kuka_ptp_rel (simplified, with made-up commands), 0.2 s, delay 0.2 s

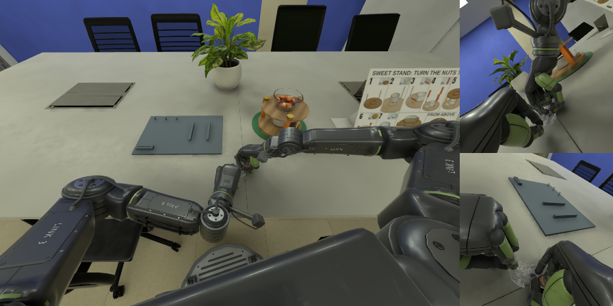R joints 79 66 -101 122 -115 36 -140, 403 -163 0, -14 24 -96, 87 49 -1, 1, tips 18 36 106, 18 59 108, 6 44 74, -10 40 67, -22 39 60. L joints 65 9 -108 122 -15 -88 94, 369 -121 25, 50 -27 -82, -73 39 -57, 0, tips 12 -42 124, 17 -54 126, 6 -45 63, -11 -43 56, -22 -42 51. Torso joints 292. Base. Head -16 50. Camera 95 -23 506, 61 -17 -77, -27 -96 0

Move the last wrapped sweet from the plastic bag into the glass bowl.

R: PTP_REL {A1 -0.09, A2 0.27, A3 0.06, A4 -0.39, A5 0.16, A6 -0.19, A7 -0.03}
R: GRIP(0.3)
L: PTP_REL {A1 -0.12, A2 0.37, A3 -0.17, A4 0.63, A5 -0.29, A6 -0.32, A7 -0.05}
L: GRIP(0.2)
